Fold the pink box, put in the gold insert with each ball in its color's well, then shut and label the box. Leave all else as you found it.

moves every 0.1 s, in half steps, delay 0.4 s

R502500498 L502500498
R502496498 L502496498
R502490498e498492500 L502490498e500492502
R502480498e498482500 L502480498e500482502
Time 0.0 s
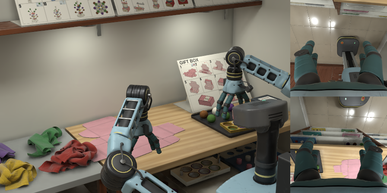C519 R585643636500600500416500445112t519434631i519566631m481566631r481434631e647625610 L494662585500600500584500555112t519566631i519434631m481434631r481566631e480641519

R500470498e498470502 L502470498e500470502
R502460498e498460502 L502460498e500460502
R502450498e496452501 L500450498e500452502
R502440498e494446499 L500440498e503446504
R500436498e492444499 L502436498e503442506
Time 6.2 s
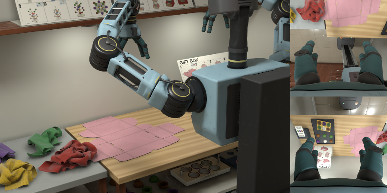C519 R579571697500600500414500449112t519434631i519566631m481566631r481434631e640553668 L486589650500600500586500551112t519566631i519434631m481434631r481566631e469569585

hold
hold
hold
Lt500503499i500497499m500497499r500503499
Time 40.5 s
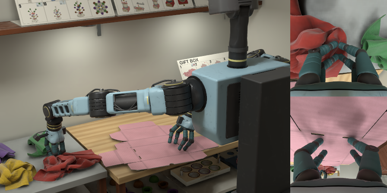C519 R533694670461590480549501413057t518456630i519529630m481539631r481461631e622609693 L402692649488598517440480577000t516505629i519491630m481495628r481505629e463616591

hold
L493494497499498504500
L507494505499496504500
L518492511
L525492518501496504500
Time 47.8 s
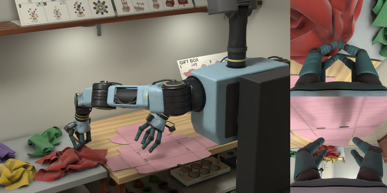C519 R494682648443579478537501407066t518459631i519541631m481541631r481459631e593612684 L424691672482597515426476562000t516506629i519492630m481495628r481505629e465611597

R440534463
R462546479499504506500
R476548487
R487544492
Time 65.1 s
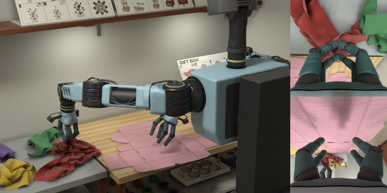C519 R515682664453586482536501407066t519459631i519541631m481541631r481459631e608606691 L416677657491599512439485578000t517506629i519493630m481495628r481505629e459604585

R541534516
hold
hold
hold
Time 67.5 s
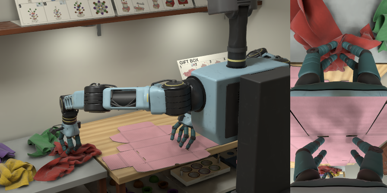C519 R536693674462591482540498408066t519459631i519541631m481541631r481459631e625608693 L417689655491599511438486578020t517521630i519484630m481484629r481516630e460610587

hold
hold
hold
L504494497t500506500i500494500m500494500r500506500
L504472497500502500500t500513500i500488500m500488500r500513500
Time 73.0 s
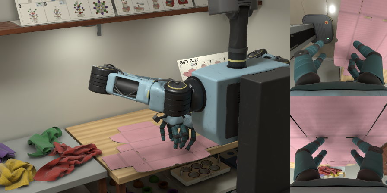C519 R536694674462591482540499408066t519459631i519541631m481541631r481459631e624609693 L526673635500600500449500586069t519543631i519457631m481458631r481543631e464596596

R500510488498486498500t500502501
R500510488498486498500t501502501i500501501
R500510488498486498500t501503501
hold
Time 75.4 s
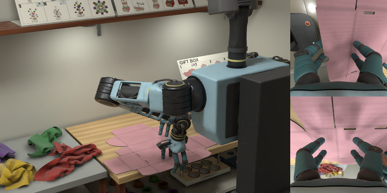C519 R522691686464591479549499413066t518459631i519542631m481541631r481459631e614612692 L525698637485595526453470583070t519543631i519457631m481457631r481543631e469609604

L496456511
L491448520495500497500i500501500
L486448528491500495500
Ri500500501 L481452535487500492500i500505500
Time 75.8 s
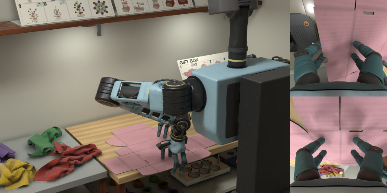C519 R521694687463591480549500413066t518459631i519541631m481541631r481459631e612614691 L525698637485595526454469583070t519543631i519456631m481457631r481543631e469609604

L476458542482500491500i500508500
L475462548480500489500i500511501e497466492
L472470555478500487500i500513501
L471476559478500487500i500513501
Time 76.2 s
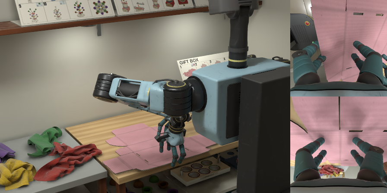C519 R521694687463591479548500412066t518459631i519541630m481541631r481459631e611614691 L523690640486596524453472584076t519543631i519450631m481457631r481543631e467605602

L469484561478500487500i500513501m500504501
Ri500501501 L469492561480500487500i500512501m500505501
L471502559484500490500i500511500
L470510555489500494500
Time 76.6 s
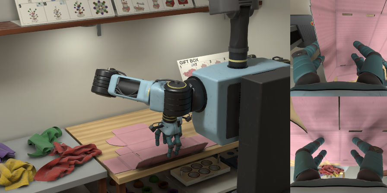C519 R521694687463591480548500412066t518458631i519540631m481541631r481459631e611614691 L519685646492599513452485586074t519543631i519452631m481454631r481543631e466600600

L472518553m500503500
L473526549498500498500
L476536544i500507500
Ri500501501 L479544538
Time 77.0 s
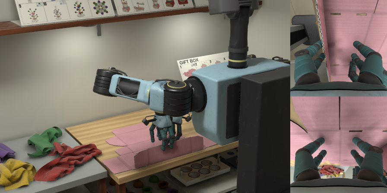C519 R521694687463591480548500412066t518459631i519541631m481541631r481459631e611614691 L515684655499600502451498587068t519543631i519458631m481457631r481543631e467600602

hold
Ri500501501 L496506501m500505500
Ri500502501 L505486477
Rt501502500 L512474456i500512501m500509501
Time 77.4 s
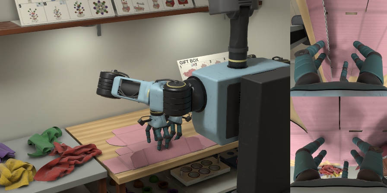C519 R521694687463591480548500412066t518459631i519541631m481541631r481459631e611614691 L511688663500600499451501587069t519543631i519458631m481456631r481543631e470603605

L514472443509500505500e474468463
L514480435516500510500m500504500
Rt501501501 L514490433522500513500i500504500m500498500
L512498435529500516500i500502500
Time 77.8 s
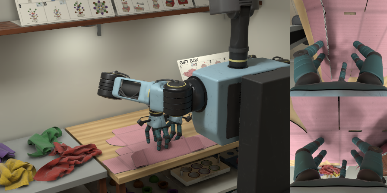C519 R521694687463591480548500412066t518459631i519541631m481541631r481459631e611614691 L510688662500600499451501587069t519543631i519458631m481456631r481543631e470604606

Rt500501501i500501501 L512500446526500514500t500498500i500504500m500503500r500498500
L510502462520500511500t500493500i500511499m500513499r500489500
L509502476t500485499i500521496m500524497r500478498
L508504487t500477496i500533489m500534490r500465492
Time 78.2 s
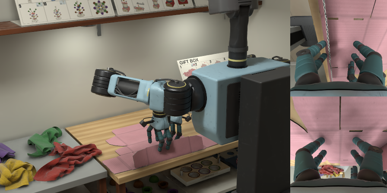C519 R521694688463591480548500413066t519459631i519541631m481541631r481459631e611614691 L512685653495600508451491587063t519543631i519464631m481460631r481543631e466599600

L507504491502500502500t500485497i500524492m500523493r500476494
L507504491t500504501i500487502m500487502r500509501
L507502491t500506503i500479506m500480506r500514504
Rt501500500 L507502491i500477506r500513504
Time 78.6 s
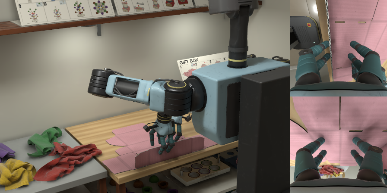C519 R521694688463591480548500412066t519459631i519541631m481541631r481459631e611614691 L514685646489598519452478585040t519532631i519475630m481475630r481529631e464599596

Ri500500501 L506504489502500500500t500499500i500499501m500501501r500499501
L506504489t500490497i500520495m500520495r500484496
L504504489502500502500t500483494i500533489m500531489r500473490
L505502491t500477491i500538481m500537481r500466482
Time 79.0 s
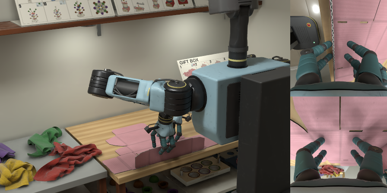C519 R521694688463591480548500412066t519459631i519541631m481541631r481459631e611614691 L515685645488597520452477585038t519528631i519473630m481473631r481525630e464599596

Rt500500501 L505502491t500488495i500522489m500522489r500480490
L507502491502502502500t500492497i500518489m500519489r500480489e503496504
L507502491t500493497i500520488m500520488r500478487
L507502491
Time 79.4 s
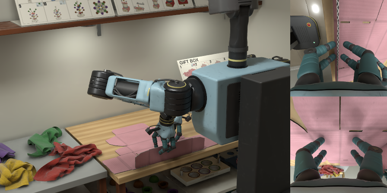C519 R521694687463591480549500413066t519459631i519541631m481541631r481459631e611614691 L516686643488597521452476585007t519514627i519491626m481491626r481508625e464600596

L507502491r500478486
L507504491500500502500i500519487
Rt499500500 L507504493
hold
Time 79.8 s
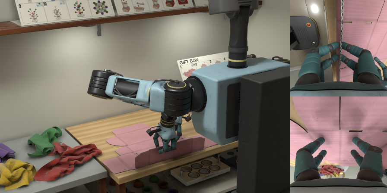C519 R521694687463591480548500412066t519459632i519541631m481541631r481459631e611614691 L516686641488597522453475584000t519509625i519495625m481494625r481508625e464600596

Lm500520487
L502502500500502500500
Rt501500499
hold
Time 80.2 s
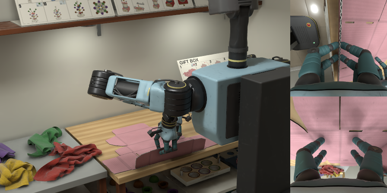C519 R521694688463591480548500412066t519459632i519541631m481541631r481459631e611614691 L517687640487597522452474584000t519509625i519495625m481495625r481508625e464600596

Rt501500500
hold
hold
Ri500501500 L499502506491502497500
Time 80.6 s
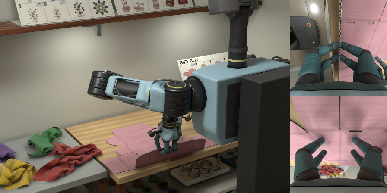C519 R521694687464591479548499412066t518459631i519541631m481541631r481459631e611614691 L517687640487597523453474584000t519509625i519495625m481495625r481508625e464600596

L496504511482502491500
L494506515474500488500
Rt501501501i500502501 L493508517471500484500i500520487
R504516499 L491510518469500484500
R504512501t500506501i500496501m500495500r500505500 L491512518471502484500m500520486r500479487
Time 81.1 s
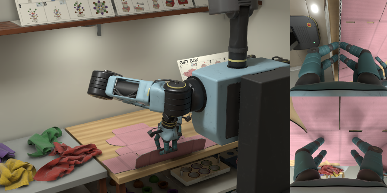C519 R521694687464591479549500413066t518458631i519541631m481541631r481459631e611614691 L517687640488597521452476585000t519509625i519495625m481495625r481507625e464600596

R511486517t500511500i500495500r500511500 L494512515478502487500
R520454535498502500500m500495500r500505500 Li500519487m500519487r500479488
R526430555486514502500t500505500i500495500m500495500r500505500
R529424560474528502500t500503500i500495500m500495500r500504500
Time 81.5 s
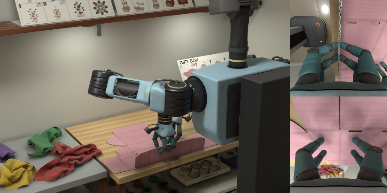C519 R521694687463591480549500413066t519458631i519540631m481541631r481459631e611614691 L516687642496600506451493587000t519508625i519495625m481494625r481507625e464600596

R529442558460542502500i500495500m500495500
R524464553454548501500t500505499i500494499m500494499r500506499
R521482547450554502500t500515496i500478495m500478495r500521495
R521492543448554502500t500499500i500499500m500499500r500499500
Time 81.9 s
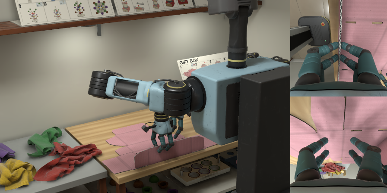C519 R524687693462590478545498411052t518467631i519536631m481535631r481466631e615612692 L515687643501600499451501587000t519508625i519495625m481495625r481507625e464600597

R520496539448556502500t500495501m500505501r500494501
R520498537448556502500r500490502
R518498538450556502500m500505501
R518500538450556502500
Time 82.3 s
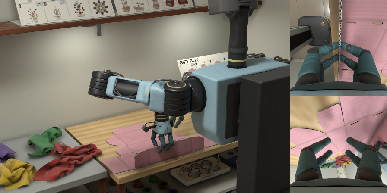C519 R527681701454583468520474406029t518477629i519522629m481522629r481479629e620613692 L516687643501600499451501587000t519508625i519495625m481495625r481507625e464600597

R520500537450556502500
R520500537448556502500
R520500535448556504500
R520500535448556504500 L502512498
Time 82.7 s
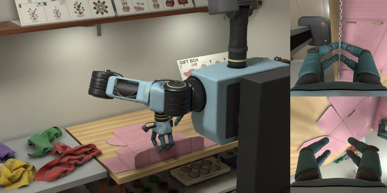C519 R530680707442572461492447415044t518470631i519530631m481530631r481470631e624617692 L516687643501600499451501587000t519508625i519495625m481495625r481507625e464600597

R518500536450556504500 L497508496503502491500
R518504536450556502500 L493502493507502483500
R515516530454550501500 L486496490513502476500
R510528525462542502500 L482492489516500473500
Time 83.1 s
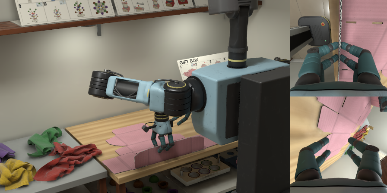C519 R533679714430560462469426440044t518470631i519530631m481530631r481470631e629621691 L516687643501600499451501587000t519508625i519495625m481495625r481507625e464600597

R504546512474528502500 L482488487518500471500t500493497i500518488m500520486
R496554503 L482488489518500471500i500518489r500479486
R474544492 L488490490513500476500
R451528483 Li500517490
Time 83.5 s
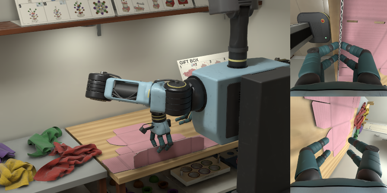C519 R535681720419550470457414475044t518470631i519530631m481530631r481470631e634624689 L515686643509600503451502587000t519509624i519495624m481494626r481507626e462601592

R430512476
R421502474
R419498472
R423498473 L500502500502500498500i500516491m500521485r500478485
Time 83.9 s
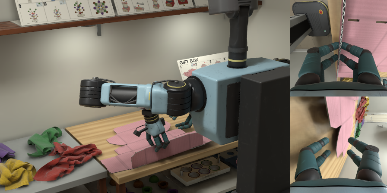C519 R534688721416546473456411486044t518470631i519530631m481530631r481470631e632629688 L513684641522597511451501587000t519509624i519496624m481494626r481507626e457602580

R444498478 L507504503495502507500e509490533
R468498487 L515506506487502520500t500494498i500513493m500517489r500482489
L522514511480500531500t500498499i500505497m500507496r500493496
R500500498500502500500 L526518512479500538500t500501500i500499500m500499500r500501500
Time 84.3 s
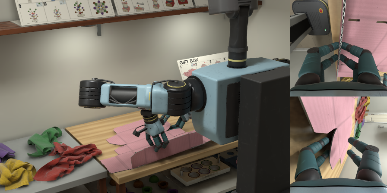C519 R521689717416547473456411486044t518470631i519530631m481530631r481470631e623631687 L512684641523597511451501587000t519509624i519496624m481494626r481507626e457602578

L522516511484500531500t500503500i500498500m500497500r500503500
R504498497 L513510504t500504501i500497500m500495501r500504501
Lt500520504i500478504m500477503r500522503
L499502496502500502500t500533506i500457505m500464505r500536505
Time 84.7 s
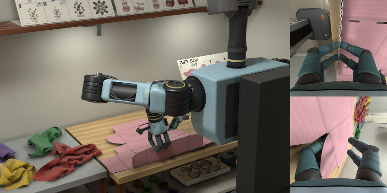C519 R515689715416547473455412486045t518469631i519530631m481530631r481470631e617631686 L513685642514599505452502588000t519510625i519495624m481494626r481508626e460600587

L499502496t500531504i500461504m500465503r500535503
L499504496t500519501i500475501m500477501r500523501
Lt500509500i500490500m500488500
L502504498
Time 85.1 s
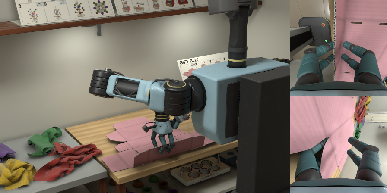C519 R516689715416547474455412486045t518469631i519530631m481530631r481470631e618631686 L516687643500600498451502587025t519523628i519482628m481480629r481520629e464600597

Rt500501500 L502502498502500502500r500502500
hold
Lr500501500
hold
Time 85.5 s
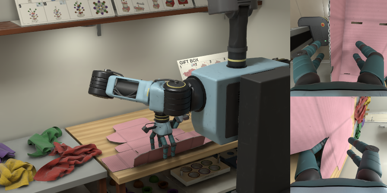C519 R515689715416547474455412486045t518469631i519530631m481530631r481470631e618631686 L516687643500600499451501587082t519549631i519451631m481451631r481549631e464600597

hold
hold
hold
R499496496
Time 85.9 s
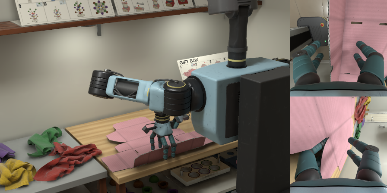C519 R515689715416547474455412486044t518470631i519530631m481530631r481470631e618631686 L516688643500600500451500587084t519550631i519450631m481450631r481550631e464600597

hold
hold
hold
hold
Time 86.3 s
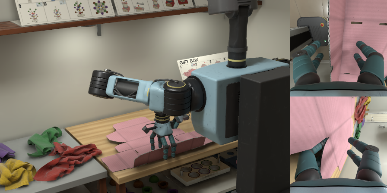C519 R515689715416547474455412486044t518470631i519530631m481530631r481470631e618631686 L516688643500600500451500587084t519550631i519450631m481450631r481550631e464600597

L500502498
Rt501500500 L500514498
L500528498
L502536498
L502540498
Rt499500500 L502540498
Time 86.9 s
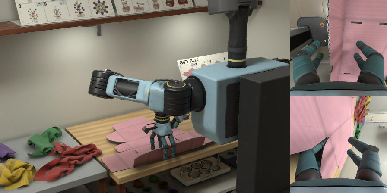C519 R515689715416547474455412486044t518470631i519530631m481530631r481470631e618631687 L516688643500600500451500587084t519550631i519450631m481450631r481550631e464600597

R501498496502498502500 L502540498
R505492491511494506500 L502528498
R510486484520488515500
R513482482527482520500
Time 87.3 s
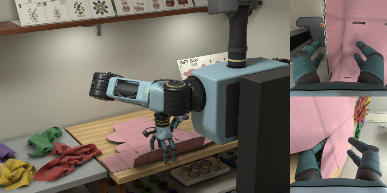C519 R515689715416547474455412486045t519469631i519530631m481530631r481470631e618631687 L516692643500600500451500587084t519550631i519450631m481450631r481550631e465603598

R515484480532480523500t500503500 Lr500500501
R513482478532478523500t500504500 Lt500500501
R515482478532478523500t500505500
R514480476532478523500
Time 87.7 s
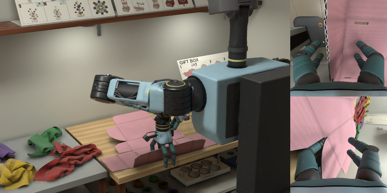C519 R516688714415545474459411481047t518467631i519530631m481530631r481470631e619632686 L516696643499600502451498587085t519551631i519450631m481450631r481551630e465605599

R514482476532478525500t501505499
R514482476532478525500t501505499 Lr500501501
R514482474532478523500t501505499r500501500
R514484472532478523500t501505499
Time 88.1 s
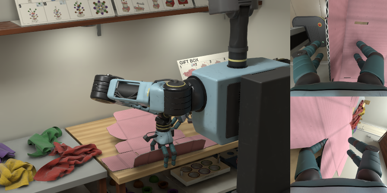C519 R518685710412539471474412461047t518467632i519530631m481530631r481469631e624634686 L516697643498600503451497587084t519550631i519450631m481450631r481550631e465605599

R514488470532476522500r500502500e512504498
R515492465531474520500 Lr500501501
R515494463533472517500t500505499
R514494461533470517500t500505499
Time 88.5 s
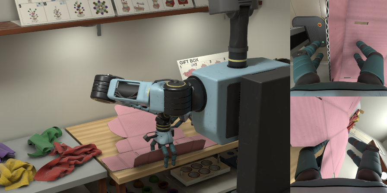C519 R520682707411532468491419442046t519468631i519530631m481530631r481468631e628636684 L516697643498600503451497587084t519550631i519450631m481450631r481550631e465605599

R514496461533470517500r500502500
R514498461531470518500r500502500
R515498463531472518500r500502500
R517500465533474519500 Lr500502501
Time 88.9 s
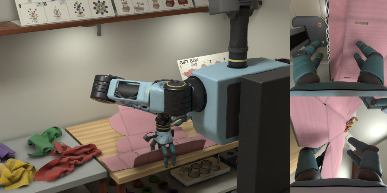C519 R523680702412528462509431428045t519469631i519530631m481530631r481469631e631637684 L516696643498600503451497587084t519550631i519450631m481450631r481550631e465605599

R517502465535478519500
R517504467535480519500
R517504467535482519500
R518506469536482521500
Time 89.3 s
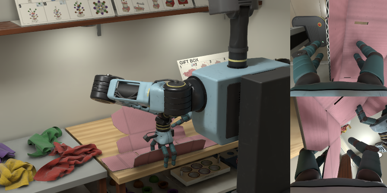C519 R525680697416528454527447420044t519470631i519530631m481530631r481470631e632638684 L516696643498600503451497587084t519550631i519450631m481450631r481550631e465605599

R520506469536482521500 Lt499501500r500502500
R521506466536482521500
R523506464535482519500
R526506460531482518500r500499500
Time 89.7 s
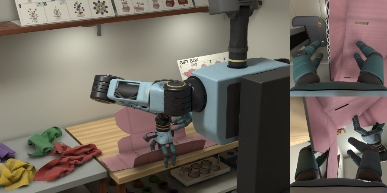C519 R528680692418528450541468415044t519470631i519530631m481530631r481470631e635638683 L516696643499600503451497587085t519551631i519450631m481450631r481550631e465605598

R529506453522484513500t500503500
R531508451515488508500
R527508453509492503500t499504500
R509504482504498501500
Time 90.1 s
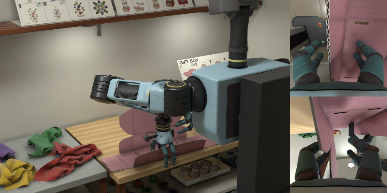C519 R531680687420529448552492415044t519470631i519530631m481530631r481471631e639639681 L516697643498600503451497587085t518551631i519450631m481450631r481551631e465605599

R490500514498502500500 Lt500500499
R475498534490508498500t500506499 Lt500499500
R470496541480512491500t500505499 Lt500499500
R473496538474516486500
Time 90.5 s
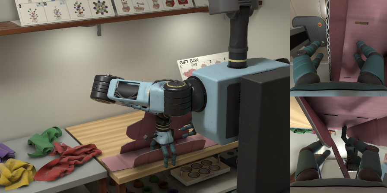C519 R536681680421530446558505418046t519468631i519530631m481530631r481470631e645639680 L516697643498600503451497587085t518551631i519450631m481450631r481551631e465605599

R477496534469516482500
R480496527467518481500t500501500
R482496525467516481500t501500500 Lt500499500
R486498516476512486500
